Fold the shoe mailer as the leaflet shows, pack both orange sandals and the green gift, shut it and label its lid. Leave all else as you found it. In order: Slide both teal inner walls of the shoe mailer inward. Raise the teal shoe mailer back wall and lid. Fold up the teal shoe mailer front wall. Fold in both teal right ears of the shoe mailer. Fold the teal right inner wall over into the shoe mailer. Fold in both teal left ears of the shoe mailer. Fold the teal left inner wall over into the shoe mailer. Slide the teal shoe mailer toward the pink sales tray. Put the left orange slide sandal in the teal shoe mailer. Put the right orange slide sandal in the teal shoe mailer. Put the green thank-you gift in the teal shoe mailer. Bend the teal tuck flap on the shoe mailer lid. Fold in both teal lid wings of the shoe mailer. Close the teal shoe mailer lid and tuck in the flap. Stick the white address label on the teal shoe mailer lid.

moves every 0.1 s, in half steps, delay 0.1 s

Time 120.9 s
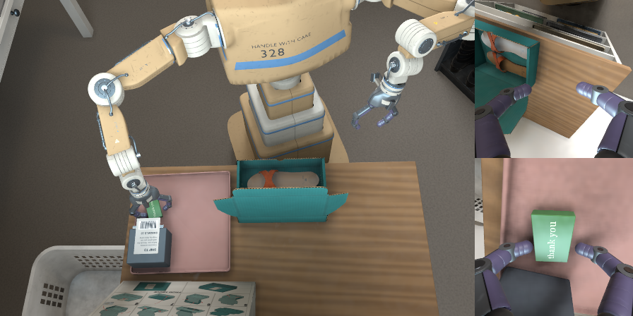C565 R394849365505598483595500531054t500465634i500535635e382752424 L566798408472593475591534523059t500538636i500462638e628740455

Ri500496496
Rt500501499i500496499
Ri500496500
Rt500501500
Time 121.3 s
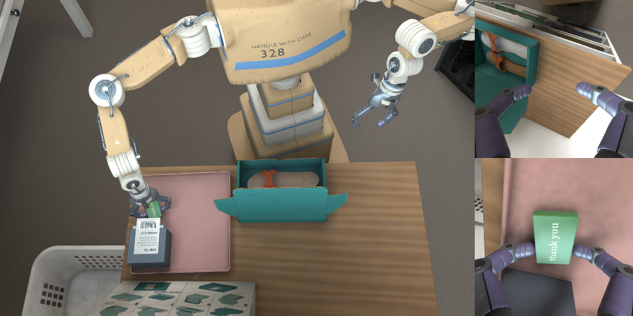C565 R394850364505598483595500531044t500469630i500529631e382752423 L566798408472593475591534523059t500538636i500462638e628740455

Rt500500501i500496498
Rt500507500i500488495
Rt500511497i500482492
Rt500514495i500481491
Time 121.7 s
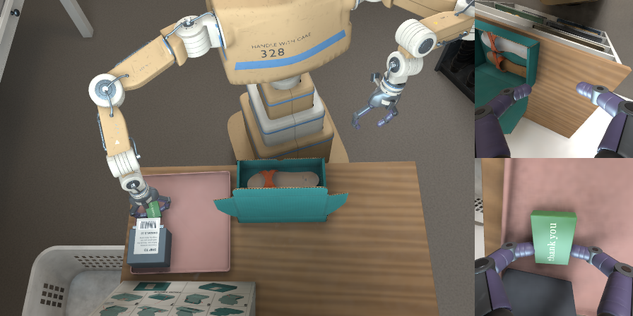C565 R394850364505598483595500531040t500469631i500526629e382752423 L566798408472593475591534523059t500538636i500462638e628740455

Rt500510497i500485494
Rt500508498i500488496
Rt500506498i500491497
Rt500505498i500493498
R501488502t500504499i500495499
